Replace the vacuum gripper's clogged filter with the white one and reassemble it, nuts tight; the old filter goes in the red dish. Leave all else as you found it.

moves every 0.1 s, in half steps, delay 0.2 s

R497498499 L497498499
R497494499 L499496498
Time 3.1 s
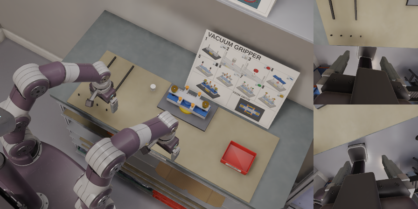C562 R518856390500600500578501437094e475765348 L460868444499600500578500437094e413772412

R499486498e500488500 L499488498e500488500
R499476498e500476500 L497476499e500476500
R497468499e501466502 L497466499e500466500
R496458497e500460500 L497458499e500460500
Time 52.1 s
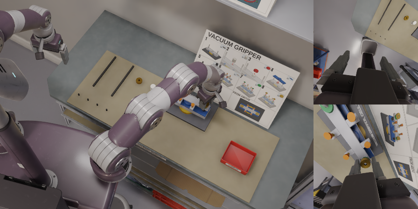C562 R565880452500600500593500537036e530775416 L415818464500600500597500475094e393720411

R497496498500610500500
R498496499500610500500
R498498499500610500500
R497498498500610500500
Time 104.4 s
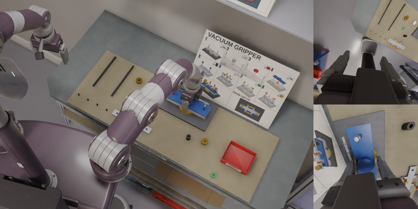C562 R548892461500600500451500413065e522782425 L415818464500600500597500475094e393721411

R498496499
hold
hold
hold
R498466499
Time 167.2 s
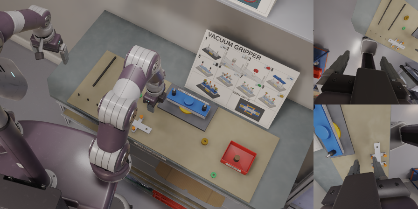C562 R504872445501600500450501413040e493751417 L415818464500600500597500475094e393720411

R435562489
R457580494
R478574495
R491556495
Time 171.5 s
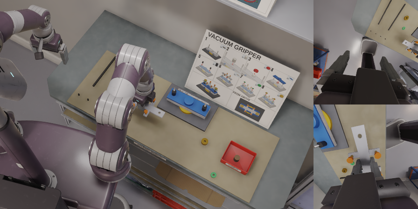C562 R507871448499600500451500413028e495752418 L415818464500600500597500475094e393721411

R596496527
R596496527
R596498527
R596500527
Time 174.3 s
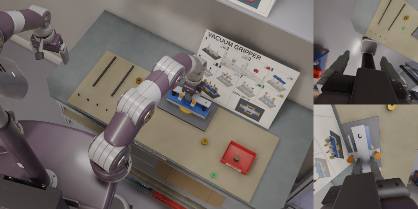C562 R549877461500600500450500413028e519772421 L415818464500600500597500475094e393720411

R497506498
R497506498
R497506498
R498506499
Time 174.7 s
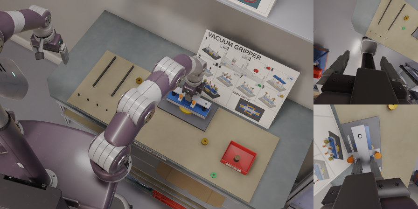C562 R549879461500600500450500413028e519773421 L415818464500600500597500475094e393720411

R498506499
R498506499
R497506498
R497506498
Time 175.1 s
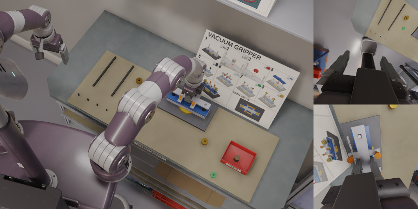C562 R549882461500600500450500413028e519775421 L415818464500600500597500475094e393720411

R498506499
R498506499
R497504498
hold
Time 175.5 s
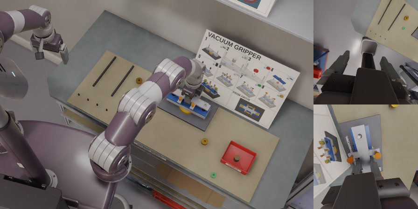C562 R549884461500600500450500413028e520777422 L415818464500600500597500475094e393720411

R497498498
hold
hold
R498500499500500500512
hold
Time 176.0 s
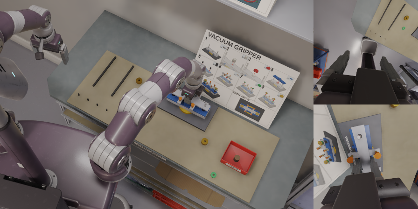C562 R548884461500600500450500413028e520777422 L415818464500600500597500475094e393720411

hold
hold
R498478499
R497448498
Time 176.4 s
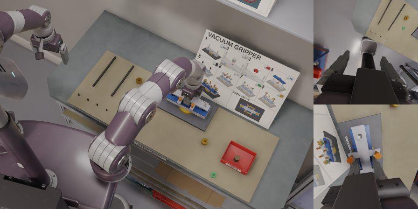C562 R548885461500600500450500413040e520778422 L415818464500600500597500475094e393720411

R479438501500500500494
R447448512
R420466521
R404484524
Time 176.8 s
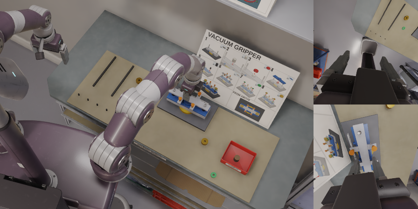C562 R541873463500600501450500413034e516767421 L415818464500600500597500475094e393720411

R400494526
R399498524500498500500
R399500524
R399500524
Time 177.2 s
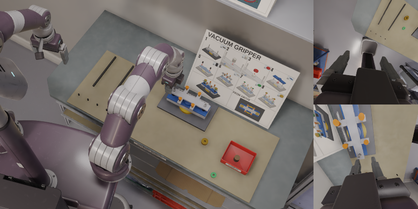C562 R519872469501600500451501413034e503763425 L415818464500600500597500475094e393720411

R403512522
R409530522
R425556517
R450578511
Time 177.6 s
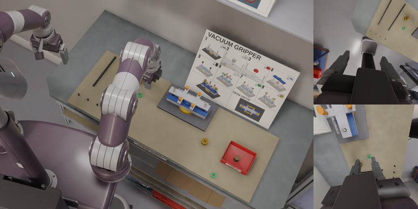C562 R499877474501600500451500413034e491765430 L415818464500600500597500475094e393720411

R473582504
R489570501
R498546499
R500518497
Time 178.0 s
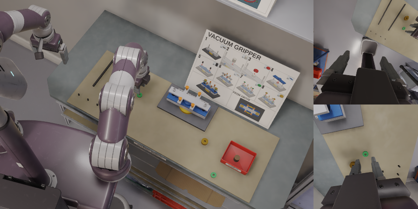C562 R494893475500600499451499413034e487779435 L415818464500600500597500475094e393720411

R500502497
hold
hold
hold
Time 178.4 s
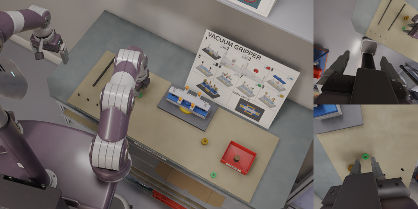C562 R494894475500600500451500413034e487781435 L415818464500600500597500475094e393720411

hold
hold
R501500498
hold
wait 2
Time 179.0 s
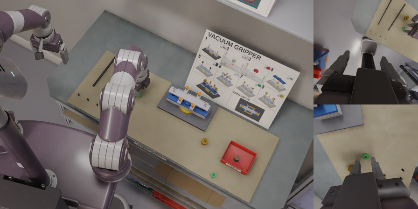C562 R494895475500600500451500413034e487781435 L415818464500600500597500475094e393720411

R498526499
R500550500500498500500
R500540500
R500518500
hold
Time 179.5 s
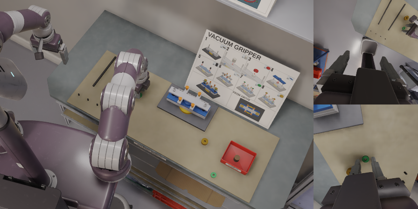C562 R494902476500600499452499413034e488788436 L415818464500600500597500475094e393720411

hold
hold
hold
R498500499500500500485
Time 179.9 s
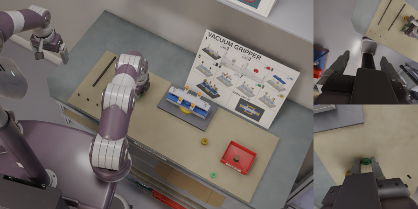C562 R494903476500600500452500413034e488789436 L415818464500600500597500475094e393720411

hold
hold
hold
hold
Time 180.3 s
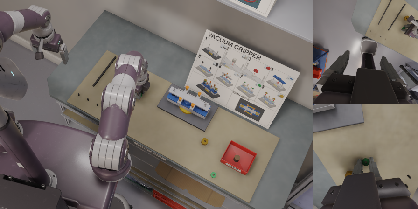C562 R494903476500600500452500413023e488789436 L415818464500600500597500475094e393720411

hold
R501464498
R501428498
R501406498
R508396496
R533400493
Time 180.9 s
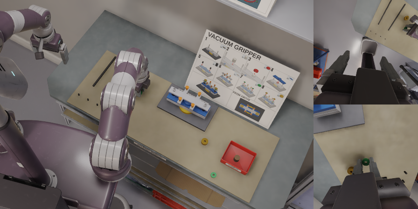C562 R494893476500600501452501413023e487777434 L415818464500600500597500475094e393720411

R559416490
R584444488
R601472483
R608490483
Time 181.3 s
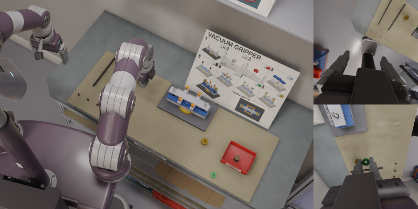C562 R506873474500600500452500413023e494764429 L415818464500600500597500475094e393720411

R605500484
R586510484
R560516489
R531510494
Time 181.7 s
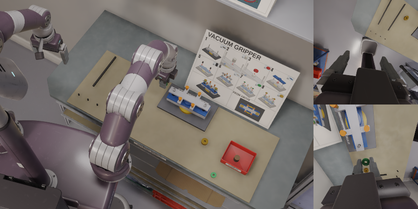C562 R528873471499600500452499413023e507767426 L415818464500600500597500475094e393720411

R508502496
R500504497
R497510498
R498508499
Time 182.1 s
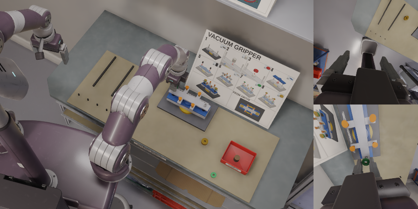C562 R532875470500600500452500413023e509769426 L415818464500600500597500475094e393720411

hold
hold
hold
hold
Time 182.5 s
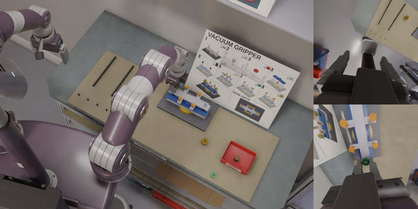C562 R532876470500600500452500413023e509770426 L415818464500600500597500475094e393720411

hold
hold
R497498498
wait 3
R497498500
R494498501
R496500499
R497504498
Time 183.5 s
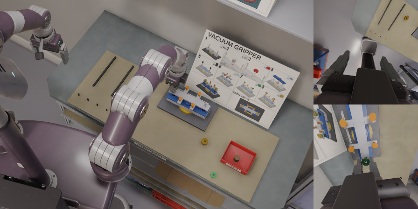C562 R532876471500600500452500412023e509770427 L415818464500600500597500475094e393720411

R498508499
R498508499
R498498499
hold
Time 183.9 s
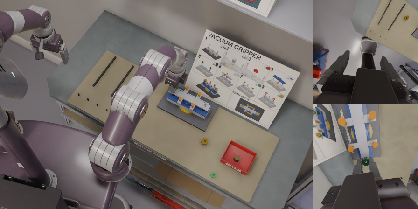C562 R531878471500600500452500413023e509771427 L415818464500600500597500475094e393720411

hold
hold
hold
hold
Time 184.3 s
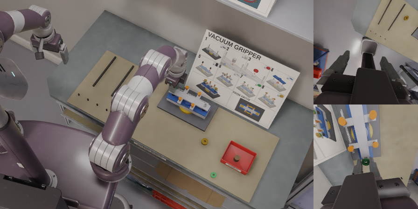C562 R531878471500600500452500412023e509771427 L415818464500600500597500475094e393720411

hold
R498500499
hold
R500500500
hold
R497500500
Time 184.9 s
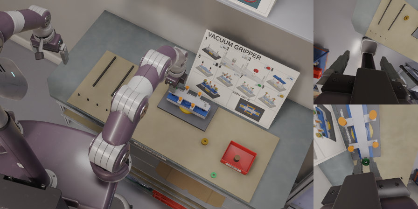C562 R531878471500600500452500413023e509771427 L415818464500600500597500475094e393720411

R496500499
R495500496
R497500495
R498500493
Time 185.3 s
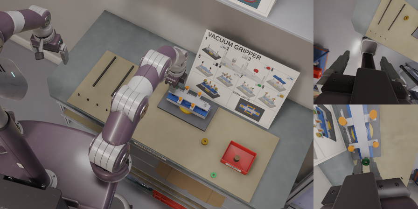C562 R531878471500600500452500413023e509771427 L415818464500600500597500475094e393720411

hold
R499500494
R501500496
R501500498
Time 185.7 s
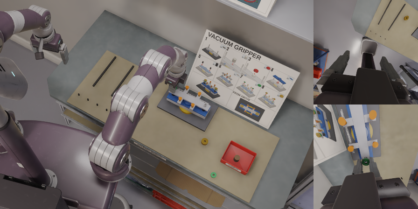C562 R531878471500600500452500412023e509771427 L415818464500600500597500475094e393720411

hold
R497498500
hold
R497498498
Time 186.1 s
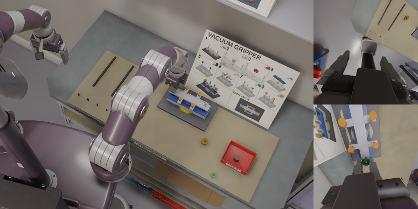C562 R532878471500600500452500412023e509772427 L415818464500600500597500475094e393720411

hold
hold
R497500498
R497504498
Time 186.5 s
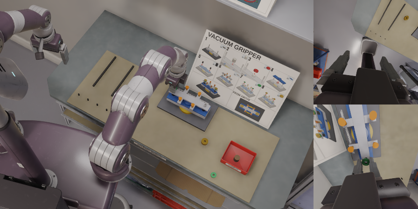C562 R532878471500600500452500412023e509771427 L415818464500600500597500475094e393720411

R497508498
R497508498
R496508499
R496510499
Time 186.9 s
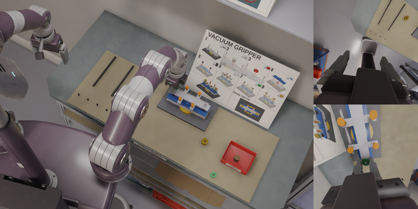C562 R532880471500600500452500412023e509773427 L415818464500600500597500475094e393720411

R497510498
R498494499
R497490498
hold
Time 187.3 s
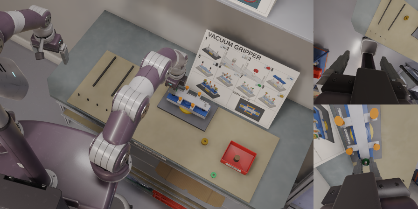C562 R532881471500600500452500412023e509774427 L415818464500600500597500475094e393720411

hold
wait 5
R496502499
R496506499
R497508498
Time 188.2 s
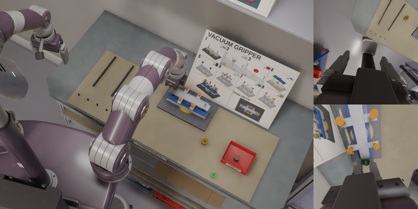C562 R532881471500600500452500413023e509774427 L415818464500600500597500475094e393720411

R497506498
hold
R497502498
hold
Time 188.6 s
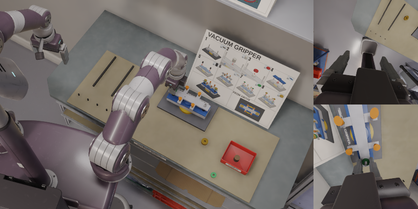C562 R532882471500600500452500413023e509775428 L415818464500600500597500475094e393720411

hold
R498498499500500500500
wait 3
R498498499500500500511
hold
hold
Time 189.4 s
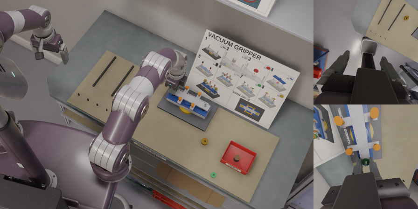C562 R532882471500600500452500413034e509775428 L415818464500600500597500475094e393720411

hold
R498488499
R497466498
R504452485
R519454454
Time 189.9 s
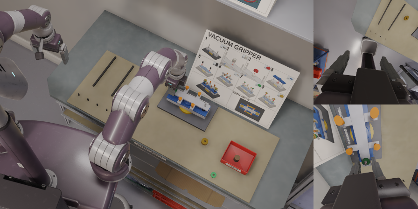C562 R532880471500600500452500413034e509772427 L415818464500600500597500475094e393720411

R533466424
R541482407
R546494401
R547498399
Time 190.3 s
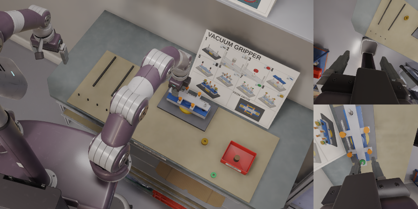C562 R538872456500600501452501413034e513761419 L415818464500600500597500475094e393720411

R544498400
R544498400
R544498400
R544498400
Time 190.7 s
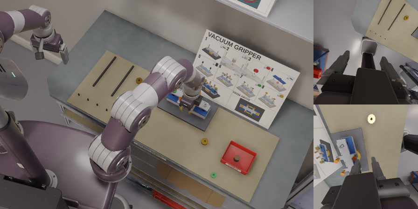C562 R548872437500600501452501413034e521757407 L415818464500600500597500475094e393720411

R545498398
R544500397
R544500400
R544498400
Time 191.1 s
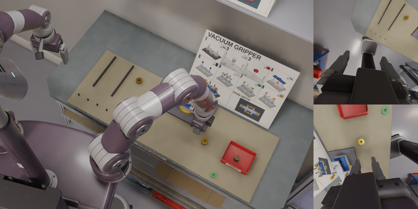C562 R558872415500600501451501413034e529755394 L415818464500600500597500475094e393720411

R546506401497502500500
R542524406
R536546416498500499500
R524572440
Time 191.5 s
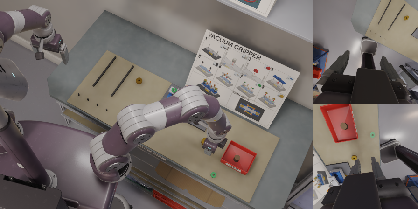C562 R569874391499600500451500413034e536757380 L415818464500600500597500475094e393721411

R515586466
R504578485
R498556496
R497526500
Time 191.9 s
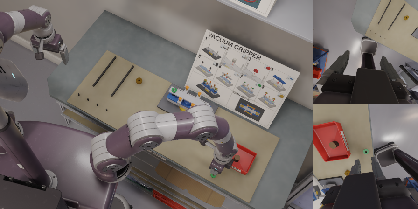C562 R573889382499600500451500413034e543772376 L416818464500600500597500475094e393721411

hold
hold
hold
hold
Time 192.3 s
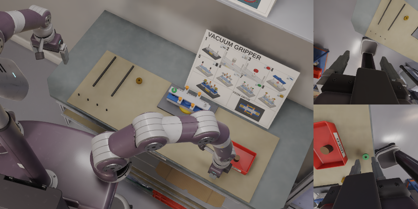C562 R573895382500600500451500413034e544775376 L415818464500600500597500475094e393721411

R498528499
R497552498
R497542498
R498518499
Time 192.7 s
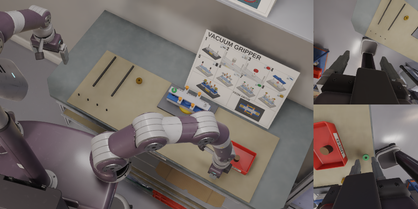C562 R573899382500600500451500413034e545780376 L415818464500600500597500475094e393721411

R496504499
R496498499
hold
R498498499500500500484
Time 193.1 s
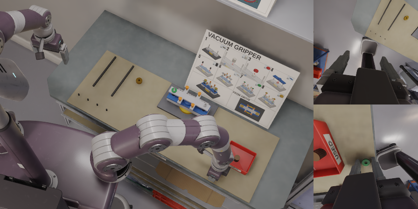C562 R573904382500600500451500413034e545783376 L415818464500600500597500475094e393721411

hold
hold
hold
hold
